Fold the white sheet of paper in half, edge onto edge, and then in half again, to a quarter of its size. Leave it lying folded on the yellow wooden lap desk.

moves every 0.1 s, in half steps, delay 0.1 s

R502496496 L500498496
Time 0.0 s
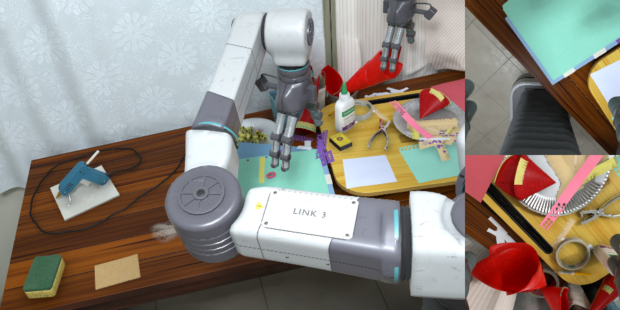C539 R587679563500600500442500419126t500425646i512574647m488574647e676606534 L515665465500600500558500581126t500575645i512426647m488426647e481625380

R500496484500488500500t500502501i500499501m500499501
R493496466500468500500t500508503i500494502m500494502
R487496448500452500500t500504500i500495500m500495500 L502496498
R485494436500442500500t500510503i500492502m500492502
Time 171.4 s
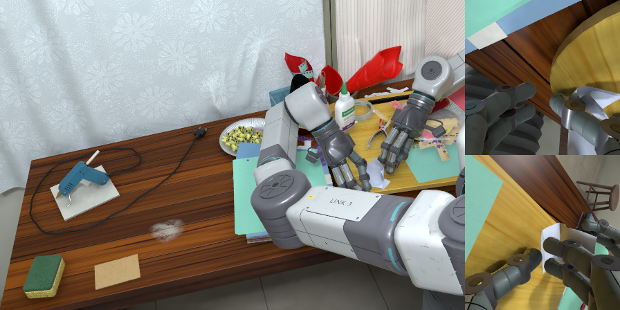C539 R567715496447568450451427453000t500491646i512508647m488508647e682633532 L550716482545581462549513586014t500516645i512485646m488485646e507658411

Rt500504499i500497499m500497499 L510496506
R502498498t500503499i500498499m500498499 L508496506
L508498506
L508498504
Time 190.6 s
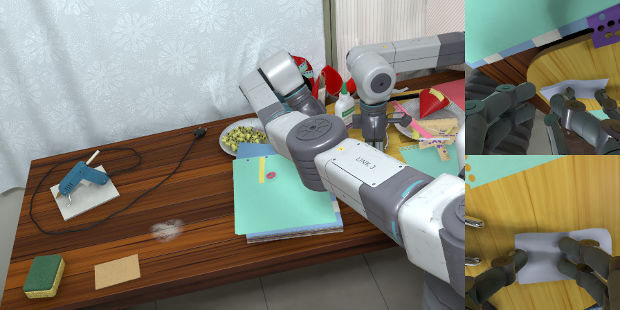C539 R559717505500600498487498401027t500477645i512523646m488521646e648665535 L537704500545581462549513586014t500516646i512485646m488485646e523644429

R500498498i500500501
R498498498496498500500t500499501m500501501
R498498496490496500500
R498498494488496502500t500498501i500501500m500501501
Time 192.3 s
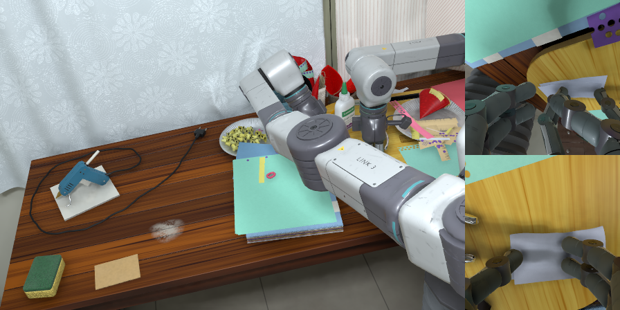C539 R558717503500600500490500401037t500472645i512527646m488526646e647665535 L537704499545581462549513586014t500516646i512485646m488485646e523644429

R502498498514500498500t500492501i500505501m500507501
R502496498518500498500t500489501i500508501m500510501
R502496500520500498500t500491501i500507501m500508501
R502496502516500498500t500486501i500512501m500513501
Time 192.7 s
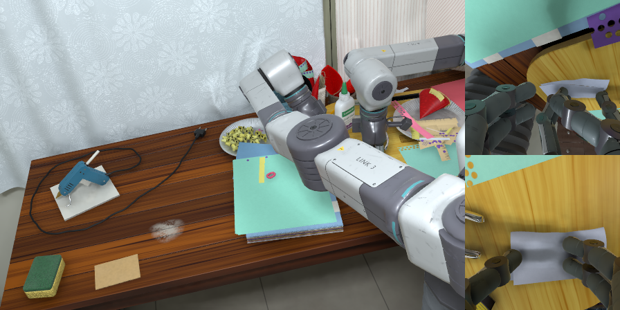C539 R559716504501600509490509401041t500470645i512528646m488529646e644666535 L537704499545581462549513586014t500516646i512485646m488485646e523644429

R502498502510500498500t500489501i500510501m500509501
R502498504504500500500t500483500i500516500m500515500
R502500506500500500500t500482500i500515500m500515500
R502502506496500500500t500484500i500514500m500514500
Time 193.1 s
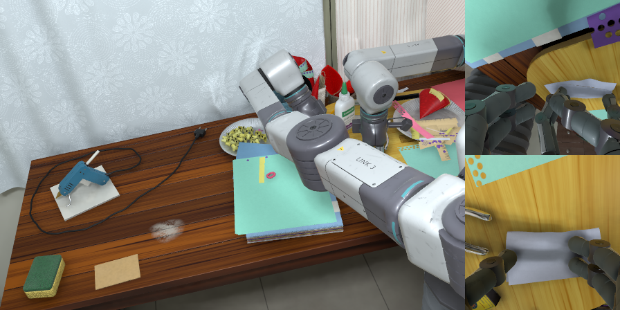C539 R559716504501599514490514402054t500464645i512534646m488536646e643666535 L537704499545581462549513586014t500516646i512485646m488485646e523644429

R502502504494500500500t500485500i500513500
R502502502496502500500
Rt500498500i500501500m500501500
R502502498500500500500t500507500i500493500m500495500
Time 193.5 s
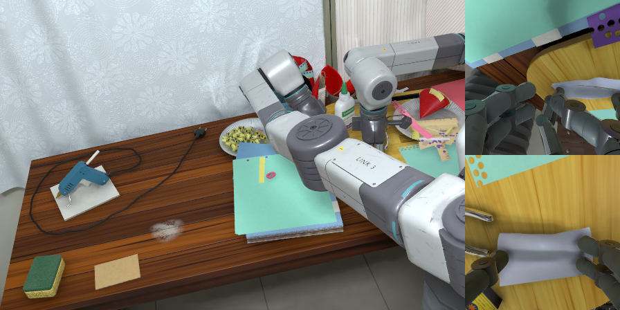C539 R559716505501599510490510401067t500458645i512542646m488541646e644665535 L537704499545581462549513586014t500516646i512485646m488485646e523644429

Rt500511499i500490500m500492500
Rt500511499i500490500m500492500
Rt500508499i500492500m500493500
Ri500494500m500495500
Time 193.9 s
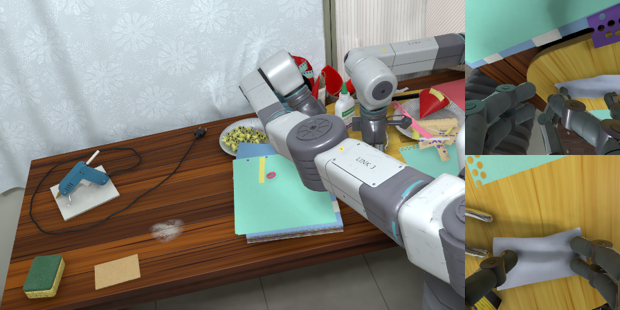C539 R559716505501600510490510401049t500468644i512534646m488534646e645665535 L537704499545581462549513586014t500516646i512485646m488485646e523644429

Rt500502500
hold
hold
R500498492t500500501
R500498486
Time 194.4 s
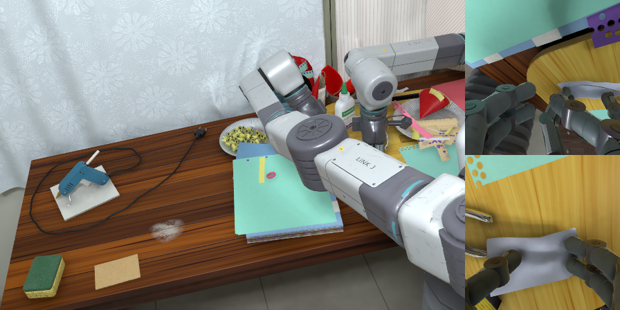C539 R559716505501599510490510401042t500471644i512529646m488530646e645665535 L537704499545581462549513586014t500516646i512485646m488485646e523644429

R500498480
R500498476m500500501
R497498474
R497498474i500500501
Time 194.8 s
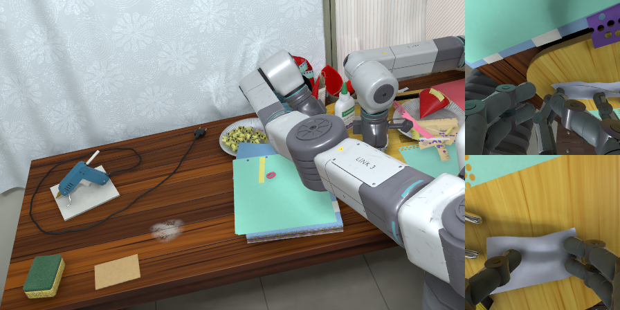C539 R559716502501599510490510401041t500470645i512528646m488529646e643667535 L537704500545581462549513586014t500516646i512485646m488485646e523644429

R498498476
R500500480m500501500
R500498486
R500496492t500501500
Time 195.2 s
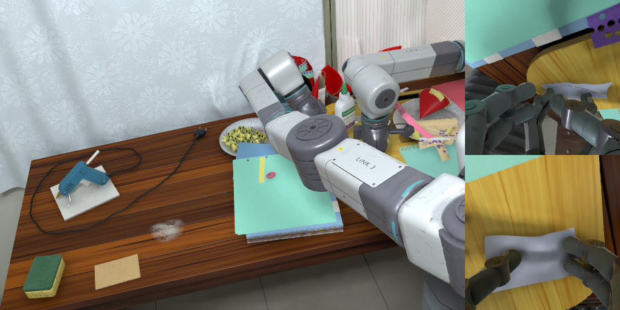C539 R558716497501599510490510401040t500471645i512527646m488528646e640668534 L537704499545581462549513586014t500516646i512485646m488485646e523644429

R500490496i500501500
R500482498
R500476500
R502474504t500497500i500503500m500502500
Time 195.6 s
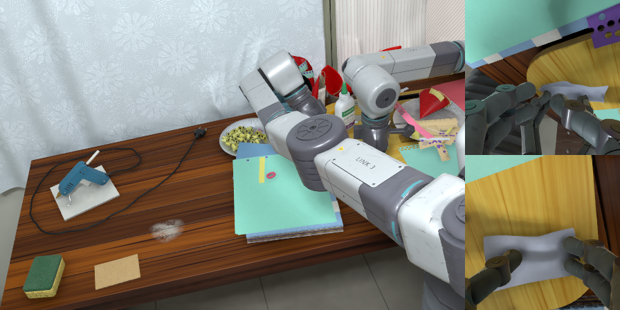C539 R558715497501599510490510401040t500471645i512528646m488529646e640668534 L537704500545581462549513586014t500516646i512485646m488485646e523644429

R502474512504500500500t500491500i500509500m500508500
R502482512506500500500t500491500
hold
R500496500
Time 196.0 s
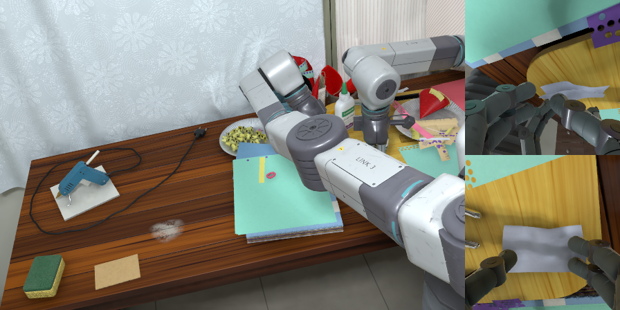C539 R558710499501599512490512401052t500465645i512534646m488534646e640667535 L537704500545581462549513586014t500516646i512485646m488485646e523644429

hold
hold
R502494500502500500500
R502492504504500500500
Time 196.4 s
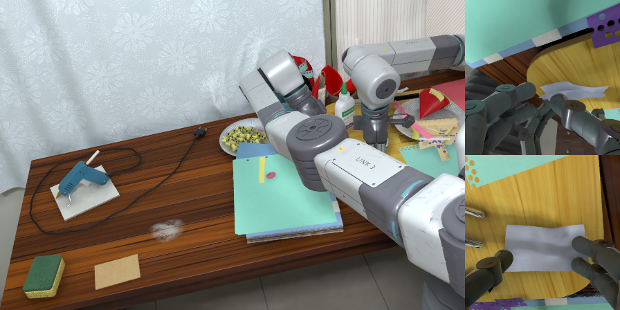C539 R558710499501599513490513401057t500462645i512536646m488536646e639666535 L537704500545581462549513586014t500516646i512485646m488485646e523644429

R502490512506500500500
R502490518508500500500e498480510
R502492520510500500500e496476512
R500494514510500498500e494482510
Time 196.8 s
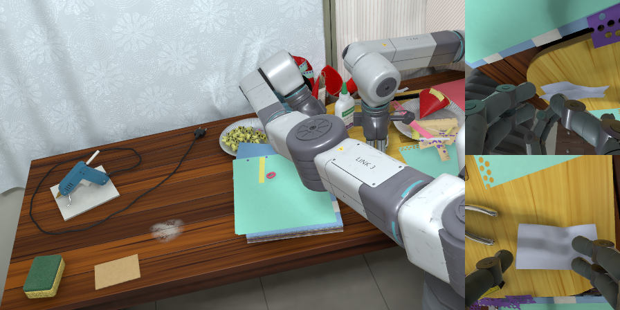C539 R559709503502598518490518402057t500462645i512536646m488536646e640664536 L537704499545581462549513586014t500516646i512485646m488485646e523644429

R500496506
hold
hold
hold
R502504498504502500500
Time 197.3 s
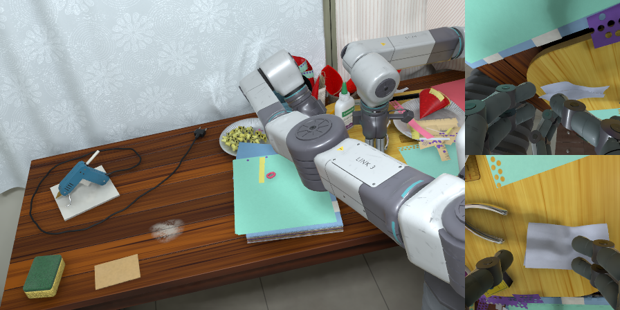C539 R559709504503598521490521403057t500462645i512536646m488536646e639662537 L537704499545581462549513586014t500516646i512485646m488485646e523644429

R502512500506502500500
R502516500508502500500
R502516500506502500500
R500514498
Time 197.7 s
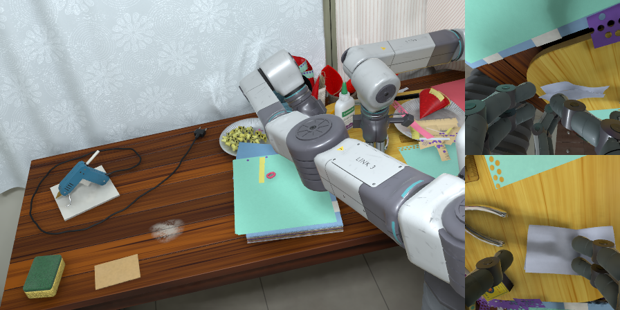C539 R559711505503597524489525404057t500462645i512536646m488536646e639663537 L537704500545581462549513586014t500516646i512485646m488485646e523644429

R500512498
R500508498
R500506498
hold
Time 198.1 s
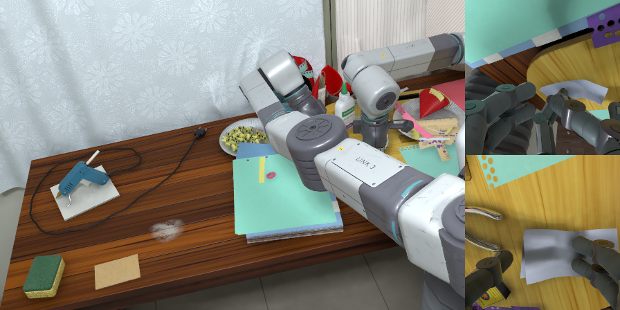C539 R559714505503597525489526404057t500462645i512536646m488536646e639664536 L537704500545581462549513586014t500516646i512485646m488485646e523644429

hold
Rm500501501
hold
R502500498498500500500i500501501
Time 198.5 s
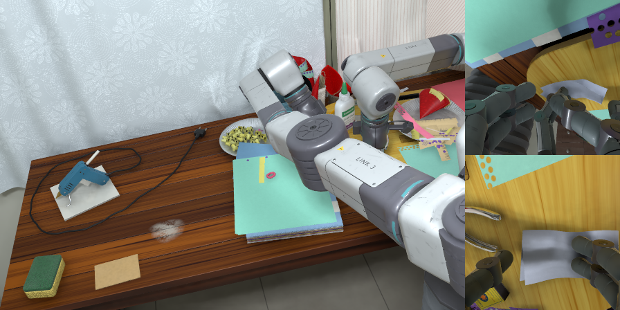C539 R559715505503597525489525404057t500462645i512536646m488536646e639664536 L537704499545581462549513586014t500516646i512485646m488485646e523644429

R502504502488500502500i500502501
R502508506476502502500t500502500i500499500m500499500
R502508506472502503500t500504500i500498500m500498500
R500508502474500505500t500502500
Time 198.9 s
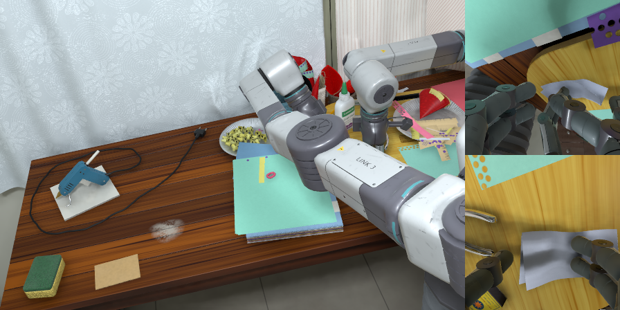C539 R559716506502599513488513402055t500463645i512535646m488535646e643663537 L537704499545581462549513586014t500516646i512485646m488485646e523644429

R500506500480500504500t500502500
R500504498488500502500t500503500i500497500m500497500
R500502494t500501500i500500501m500500501
R500500492t500503500i500498500m500498500
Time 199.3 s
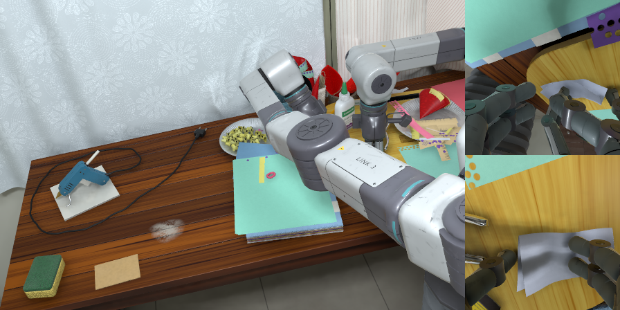C539 R559717505500600500488500401050t500466645i512533646m488533646e648662537 L537704500545581462549513586014t500516646i512485646m488485646e523644429

R500500492502500500500t500502500
R500500492504500500500t500501500
Rt500503499i500498500m500498500
hold
